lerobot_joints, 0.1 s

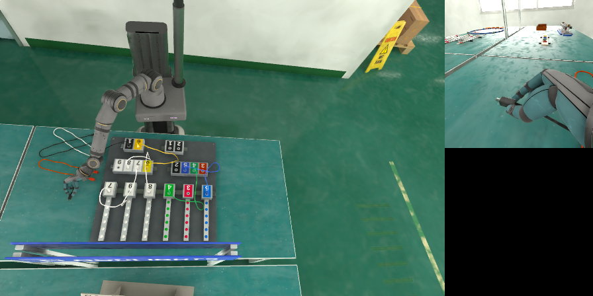R joints 40 66 8 71 60 -26 10, 578 -419 48, 71 -17 -68, -23 -97 0, 3, tips 13 28 104, 14 49 105, 5 37 57. Torso joints 584. Base. Camera 1035 86 1366, -44 20 -88, 14 98 15
{"j1.pos": 40.0, "j2.pos": 66.1, "j3.pos": 7.7, "j4.pos": 70.9, "j5.pos": 60.0, "j6.pos": -26.4, "j7.pos": 10.0, "grip.pos": 3, "thumb_x.pos": 13.1, "thumb_y.pos": 27.7, "thumb_z.pos": 103.9, "index_x.pos": 13.8, "index_y.pos": 48.9, "index_z.pos": 105.3, "middle_x.pos": 5.4, "middle_y.pos": 37.2, "middle_z.pos": 57.2, "t1.pos": 583.8, "forward.pos": 0.0, "left.pos": 0.0, "turn_left.pos": 0.0}

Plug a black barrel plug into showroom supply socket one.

{"j1.pos": 40.9, "j2.pos": 51.6, "j3.pos": 6.9, "j4.pos": 86.0, "j5.pos": 61.3, "j6.pos": -25.5, "j7.pos": 8.1, "grip.pos": 0, "thumb_x.pos": 14.1, "thumb_y.pos": 36.7, "thumb_z.pos": 100.9, "index_x.pos": 14.8, "index_y.pos": 39.9, "index_z.pos": 101.3, "middle_x.pos": 5.4, "middle_y.pos": 37.1, "middle_z.pos": 56.0, "t1.pos": 583.9, "forward.pos": 0.1, "left.pos": 0.1, "turn_left.pos": 0.0}
